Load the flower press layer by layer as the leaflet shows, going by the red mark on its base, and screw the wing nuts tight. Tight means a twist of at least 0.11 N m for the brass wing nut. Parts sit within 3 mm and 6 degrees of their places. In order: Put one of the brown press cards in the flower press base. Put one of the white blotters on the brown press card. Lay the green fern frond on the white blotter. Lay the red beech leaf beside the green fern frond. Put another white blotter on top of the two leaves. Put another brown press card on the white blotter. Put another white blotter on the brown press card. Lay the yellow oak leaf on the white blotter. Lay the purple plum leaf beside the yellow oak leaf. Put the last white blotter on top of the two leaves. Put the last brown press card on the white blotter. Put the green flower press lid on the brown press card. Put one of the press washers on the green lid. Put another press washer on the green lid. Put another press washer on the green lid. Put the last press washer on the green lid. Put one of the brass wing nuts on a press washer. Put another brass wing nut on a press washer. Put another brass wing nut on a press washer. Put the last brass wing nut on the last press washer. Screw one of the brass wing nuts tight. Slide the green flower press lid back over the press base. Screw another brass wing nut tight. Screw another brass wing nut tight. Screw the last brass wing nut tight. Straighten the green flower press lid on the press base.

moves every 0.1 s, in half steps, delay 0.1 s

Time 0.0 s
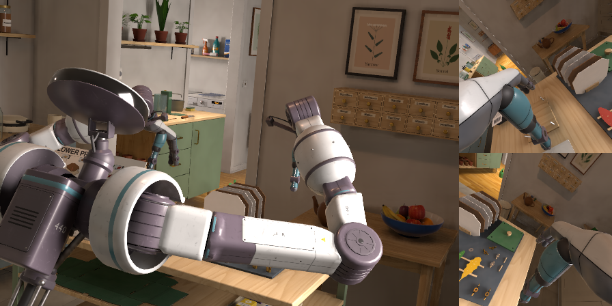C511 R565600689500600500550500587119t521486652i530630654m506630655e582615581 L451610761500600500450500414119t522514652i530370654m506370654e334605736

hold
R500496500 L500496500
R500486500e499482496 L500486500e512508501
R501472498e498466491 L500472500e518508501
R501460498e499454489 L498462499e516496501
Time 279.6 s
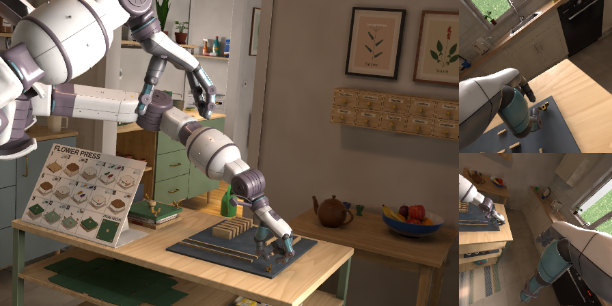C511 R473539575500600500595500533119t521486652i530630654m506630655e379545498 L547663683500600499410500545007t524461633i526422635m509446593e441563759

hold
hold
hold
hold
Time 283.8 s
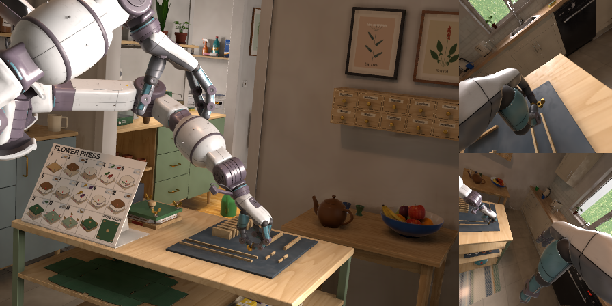C511 R473539575501600500595499533119t521486652i530630654m506630655e379544498 L528655699501600500413501549000t524452633i528434635m509444579e428550784

L418468566499508504500e438466582
L420466568499508504500e433464578
L420468568501508504500e431466571
L420470568501508502500e425470570
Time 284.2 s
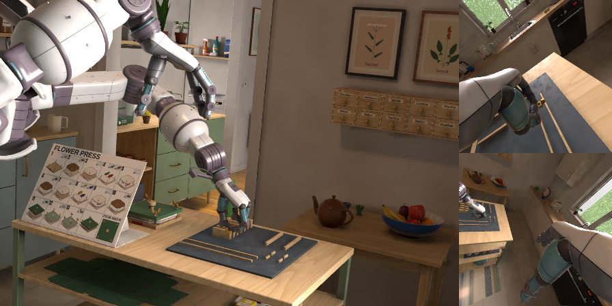C511 R473539575500600500595500533119t521486652i530630654m506630655e379545498 L508647714501600500416501554000t524452633i528434635m509444579e413543801

L419472570499508502500e422474567
L419478570499508504500e418478566
L419482570499508504500e415484563
L419482570501508502500e410486559
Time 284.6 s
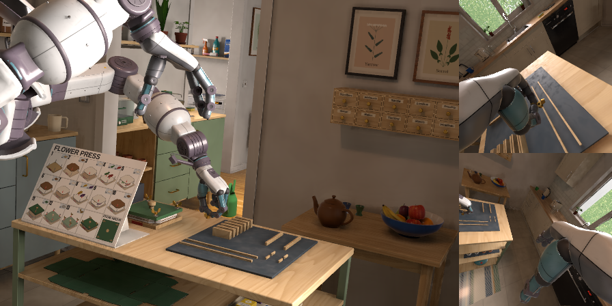C511 R473539575500600500595500533119t521486652i530630654m506630655e379545498 L493642727501600499419501558000t524452633i528434635m509444579e395538815

L416486571501508502500e404492557
L416488571499508502500
L415494571499508504500e390530555
L416494571499508504500e385534552
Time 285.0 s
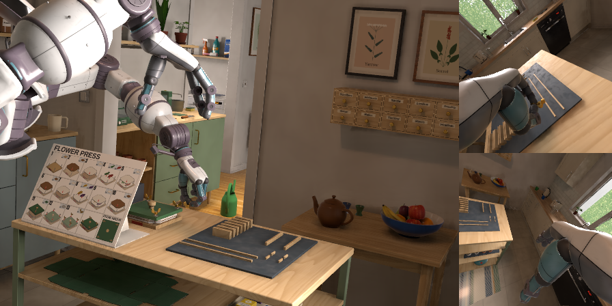C511 R473539575500600500595500533119t521486652i530630654m506630655e379544498 L475639742501600500422501563000t524452633i528434635m509444579e372540827

L416500573499508502500e388526540
L416506573501508502500
L416502571501508502500
L415510569499508504500
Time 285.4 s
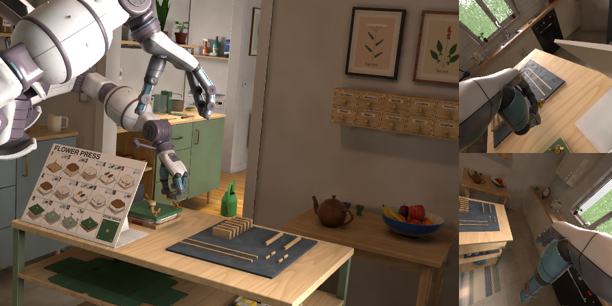C511 R473539575501600500595499533119t521486652i530630654m506630655e379544498 L457638757501600500426501568000t524452633i528434635m509444579e347546835

L416512571499508504500e387524515
L416514571501508502500e391522508
L416514571501508502500e391526501
L420516568499508502500e399528495
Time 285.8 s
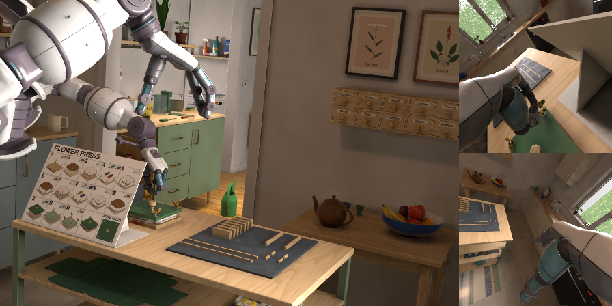C511 R473539575500600500595500533119t521486652i530630654m506630655e379545498 L436641774501600500431501572000t524452633i528434635m509444579e322552836

L425518563499508502500
L436528556499506502500
L449532545501504502500
L471540527501504504500
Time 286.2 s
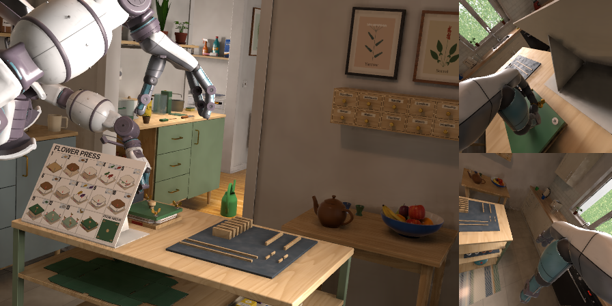C511 R472539575501600500595499533119t521486652i530630654m506630655e379545498 L424646784501600499434502575000t524452633i528434635m509444579e305557834

L490544512
L499530502
hold
hold
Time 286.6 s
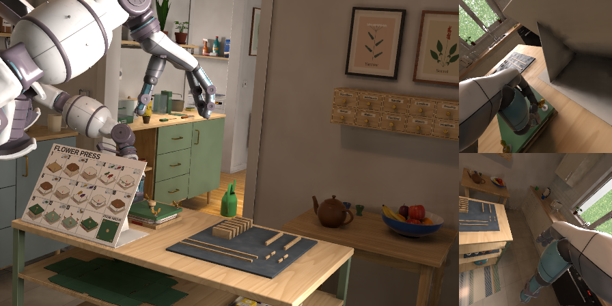C511 R473539575500600500595500533119t521486652i530630654m506630655e379545498 L421653787500600499435500576000t524452633i528434635m509444579e306557834

hold
hold
hold
hold
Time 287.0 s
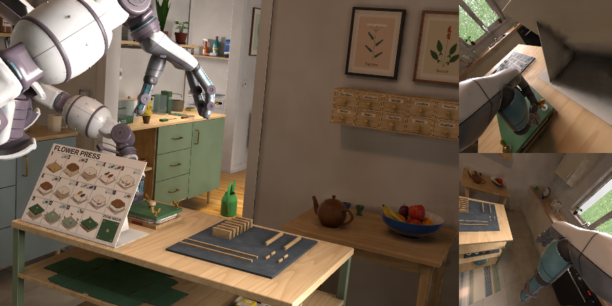C511 R472539575501600500595500533119t521486652i530630654m506630655e379545498 L421653786500600500435500576000t524452633i528434635m509444579e306557834

hold
L498504499490500493500
L498508499481500488500
L498512501482500491500
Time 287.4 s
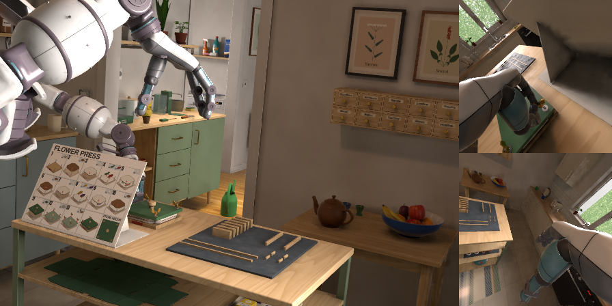C511 R473539575500600500595500533119t521486652i530630654m506630655e379545498 L421653786504600493435508576000t524452633i528434635m509444579e304558834

L500512500490500493500
L500512500495500496500
L501508498
L501504498
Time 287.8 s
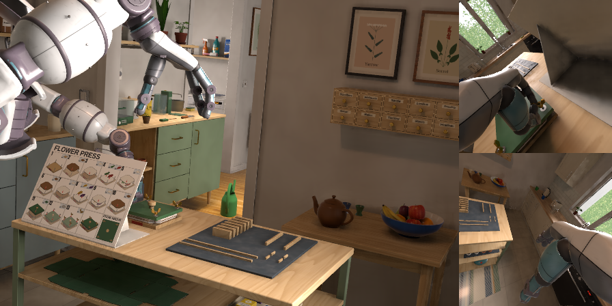C511 R473539575500600500595500533119t521486652i530630654m506630655e379545498 L421656786507599488436514575000t524452633i528434635m509444579e303558834

hold
hold
L500506500
L500512500
